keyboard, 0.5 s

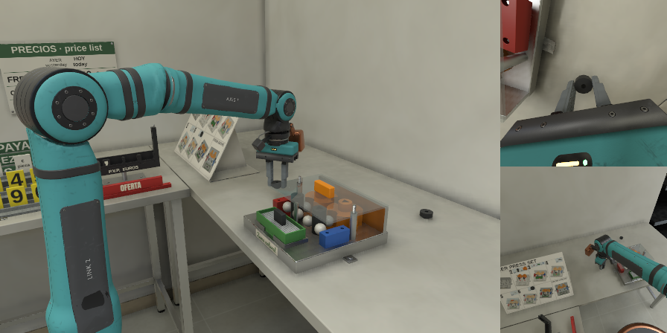R 69 389 1007, 0 100 0, -90 0 45, 31. Camera 446, -1 32 95, 100 3 0

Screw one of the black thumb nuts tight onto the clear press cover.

> d18 r44 s35 q32 x30
